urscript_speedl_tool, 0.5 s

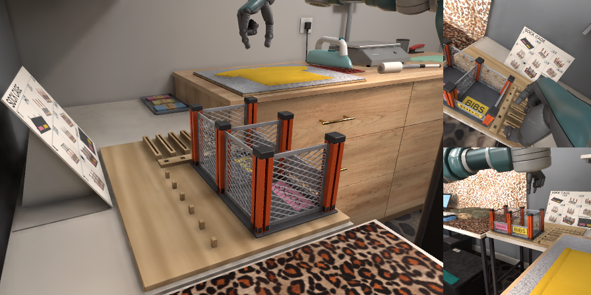R 95 78 912, 9 98 -15, -90 2 -44, 29, tips 15 17 124, 15 77 125, 7 44 74, -10 40 66, -21 39 59. Base. Camera 401, 0 39 92, 100 1 0

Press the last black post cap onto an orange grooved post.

halt
